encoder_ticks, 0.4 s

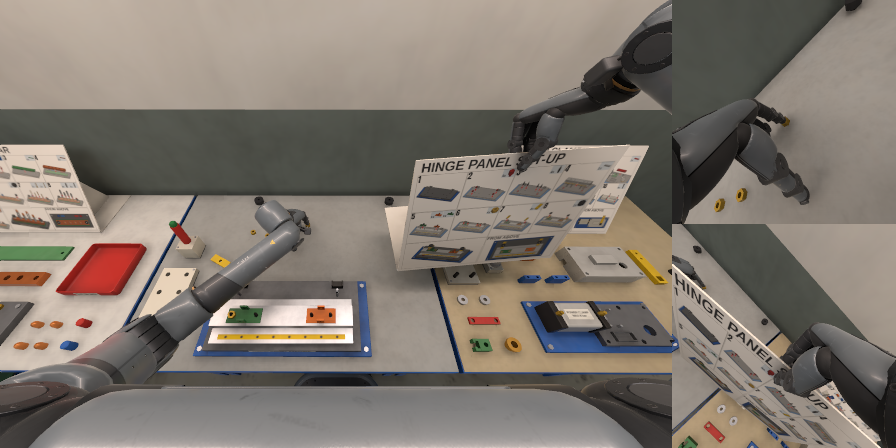R joints 24 88 1 116 94 -91 23, 491 -361 393, -28 -2 -96, 94 22 -28, 0, tips 17 38 123, 24 52 125, 6 50 122, -13 47 121. L joints 19 30 -41 96 15 -63 38, 581 128 24, -6 1 -100, -98 18 6, 71, tips 17 13 122, 29 -105 124, 6 -43 74, -13 -40 67. Torso joints 768. Base. Head 0 52. Camera 125 -1 665, 61 0 -79, 0 -100 0
2324,3051,2054,3370,3122,1011,2306,0,17,38,123,24,52,125,6,50,122,-13,47,121,2269,2386,1585,3137,2220,1336,2481,71,17,13,122,29,-105,124,6,-43,74,-13,-40,67,768,0,0,2048,2048,2640

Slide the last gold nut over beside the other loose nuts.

2330,3050,2050,3369,3122,1008,2307,0,22,68,109,22,32,116,6,46,120,-13,43,119,2194,2447,1613,3220,2233,1336,2467,69,17,12,122,28,-102,125,6,-43,75,-13,-40,66,768,0,0,2048,2048,2640
